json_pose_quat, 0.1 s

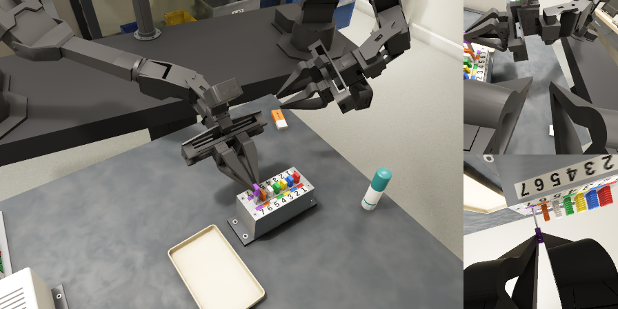R 586 25 112, 93 17 -32, -17 98 1, 6. L 461 143 151, -22 -81 -54, -97 20 10, 24. Camera 878 -126 534, -63 25 -74, 37 93 -1
{"right": {"position": [0.586, 0.025, 0.112], "rotation": [0.580, -0.067, 0.810, 0.056], "gripper": 0.006}, "left": {"position": [0.461, 0.143, 0.151], "rotation": [0.397, 0.574, -0.665, 0.266], "gripper": 0.024}}

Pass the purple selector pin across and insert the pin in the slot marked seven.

{"right": {"position": [0.586, 0.025, 0.103], "gripper": 0.000}, "left": {"rotation": [0.397, 0.574, -0.666, 0.266]}}
